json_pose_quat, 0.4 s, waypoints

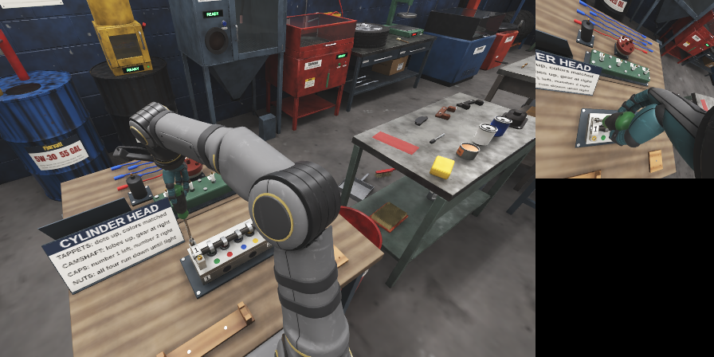R 508 51 307, -27 24 -93, 73 -58 -36, 30, tips 12 19 104, 20 61 105, 5 61 105. Base. Camera 11 113 753, 64 -41 -65, -54 -84 0
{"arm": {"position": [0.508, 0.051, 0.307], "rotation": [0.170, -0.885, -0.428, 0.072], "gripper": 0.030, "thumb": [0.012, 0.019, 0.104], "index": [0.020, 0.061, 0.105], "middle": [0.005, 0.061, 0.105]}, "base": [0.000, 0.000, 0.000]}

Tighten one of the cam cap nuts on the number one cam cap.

{"arm": {"position": [0.509, 0.050, 0.308], "rotation": [0.195, -0.976, 0.088, -0.034], "gripper": 0.015, "thumb": [0.014, 0.032, 0.101], "index": [0.019, 0.054, 0.104], "middle": [0.005, 0.053, 0.102]}}
